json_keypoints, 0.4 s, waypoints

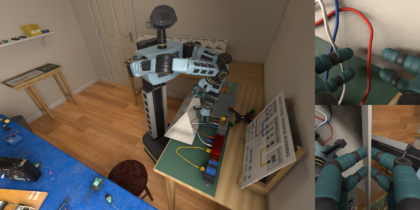R 371 5 249, -50 -26 -83, -73 -38 56, 0, tips 19 -6 130, 19 6 130, -19 6 130, -19 -6 130. L 410 46 12, -13 -19 -97, -82 57 0, 37, tips 19 27 111, 19 -27 111, -19 -27 111, -19 27 111. Base. Camera 888 -617 800, -66 42 -62, 59 80 -8
{"right": {"points": [431.4, 36.4, 348.4, 378.8, 8.9, 243.7, 364.1, 1.3, 254.9], "thumb": [18.7, -5.8, 129.9], "index": [18.6, 6.0, 130.0], "middle": [-18.6, 6.2, 130.0], "ring": [-18.6, -5.7, 129.6]}, "left": {"points": [425.6, 68.5, 129.0, 386.5, 62.3, 12.2, 433.5, 29.4, 12.3], "thumb": [18.6, 26.9, 111.2], "index": [18.6, -26.7, 111.1], "middle": [-18.6, -26.8, 111.3], "ring": [-18.6, 26.9, 111.4]}, "base": [0.0, 0.0, 0.000]}

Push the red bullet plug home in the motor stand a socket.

{"right": {"points": [431.7, 36.8, 349.1, 378.8, 9.2, 244.5, 364.1, 1.6, 255.8], "thumb": [19.1, 22.1, 110.9], "index": [18.6, -36.0, 88.0], "middle": [-18.6, -34.8, 91.0], "ring": [-18.6, 33.3, 95.6]}, "left": {"points": [439.3, 82.3, 185.0, 398.0, 72.8, 69.1, 445.2, 40.0, 69.3], "thumb": [18.6, 27.9, 111.6], "index": [18.6, -27.0, 110.7], "middle": [-18.6, -27.2, 111.2], "ring": [-18.6, 26.5, 111.5]}, "base": [-0.1, -0.1, 0.000]}
